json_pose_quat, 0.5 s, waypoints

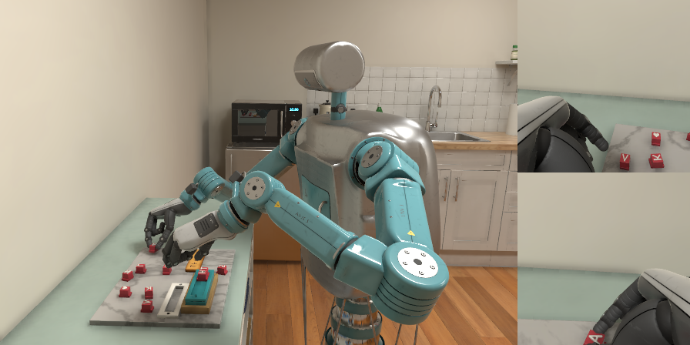R 563 -101 40, 34 47 -82, 81 -59 -1, 5, tips 15 32 124, 16 59 125, 7 45 62. L 502 213 130, 18 -54 -82, -94 -33 1, 29, tips 15 -16 124, 15 -77 125, 7 -43 74. Base. Camera 548 998 490, -24 -94 -23, -97 24 1
{"right": {"position": [0.563, -0.101, 0.040], "rotation": [0.140, -0.850, -0.432, -0.269], "gripper": 0.005, "thumb": [0.015, 0.032, 0.124], "index": [0.016, 0.059, 0.125], "middle": [0.007, 0.045, 0.062]}, "left": {"position": [0.502, 0.213, 0.130], "rotation": [0.176, 0.778, -0.552, 0.243], "gripper": 0.029, "thumb": [0.015, -0.016, 0.124], "index": [0.015, -0.077, 0.125], "middle": [0.007, -0.043, 0.074]}, "base": [0.000, 0.000, 0.000]}

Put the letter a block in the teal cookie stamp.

{"right": {"position": [0.563, -0.099, 0.032], "rotation": [0.078, -0.924, -0.241, -0.288], "gripper": 0.000, "thumb": [0.016, 0.043, 0.121], "index": [0.018, 0.048, 0.122]}, "left": {"position": [0.502, 0.214, 0.130], "gripper": 0.028}, "base": [-0.001, 0.000, 0.000]}
